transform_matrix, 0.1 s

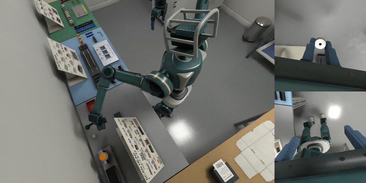R 324 -139 1352, 0 0 -100, 0 -100 0, 110. L 242 605 953, 0 0 -100, 87 -49 0, 24. Base. Camera -145 578 2004, 32 -31 -90, -75 -66 -5
right matrix: 1.000 0.000 0.000 0.324 0.000 -1.000 0.001 -0.139 0.000 -0.001 -1.000 1.352; gripper: 0.110
left matrix: 0.490 0.872 -0.003 0.242 0.872 -0.490 -0.002 0.605 -0.003 -0.001 -1.000 0.953; gripper: 0.024
base: 0.000 0.000 0.000

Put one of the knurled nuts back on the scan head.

left matrix: 0.250 0.968 -0.002 0.214 0.968 -0.250 -0.003 0.627 -0.003 -0.001 -1.000 0.983; gripper: 0.018
